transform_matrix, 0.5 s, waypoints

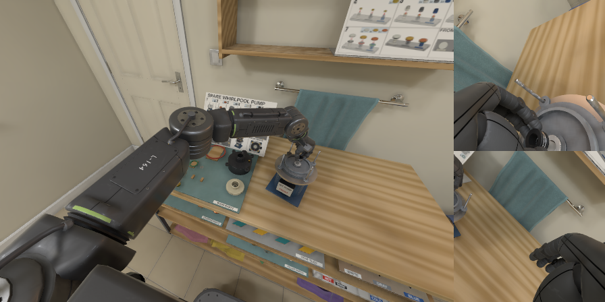R 419 -385 382, 0 0 -100, 100 0 0, 81, tips 13 -10 103, 18 89 104, 3 90 105, -11 90 102, -24 88 86. L 620 -118 200, 1 1 -100, -66 75 0, 15, tips 13 -24 104, 20 -52 105, 5 -52 106, -9 -34 50, -18 -34 46. Base. Head 18 42. Camera 133 23 611, 71 23 -67, 31 -95 0
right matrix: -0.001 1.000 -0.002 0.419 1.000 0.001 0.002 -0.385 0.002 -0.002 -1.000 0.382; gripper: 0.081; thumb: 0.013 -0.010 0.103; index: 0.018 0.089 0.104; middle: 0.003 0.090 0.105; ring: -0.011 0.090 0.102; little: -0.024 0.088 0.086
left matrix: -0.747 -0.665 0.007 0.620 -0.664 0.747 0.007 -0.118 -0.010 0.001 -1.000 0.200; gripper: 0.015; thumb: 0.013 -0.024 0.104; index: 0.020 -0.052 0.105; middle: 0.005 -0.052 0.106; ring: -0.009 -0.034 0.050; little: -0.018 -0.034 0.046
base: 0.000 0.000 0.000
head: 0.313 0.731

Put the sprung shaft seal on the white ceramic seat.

right matrix: -0.001 1.000 -0.001 0.419 1.000 0.001 0.001 -0.385 0.001 -0.001 -1.000 0.382
left matrix: -0.747 -0.665 0.007 0.619 -0.665 0.747 0.007 -0.117 -0.010 0.001 -1.000 0.192; gripper: 0.000; thumb: 0.014 -0.031 0.103; index: 0.020 -0.049 0.105; middle: 0.005 -0.048 0.104; ring: -0.008 -0.034 0.050
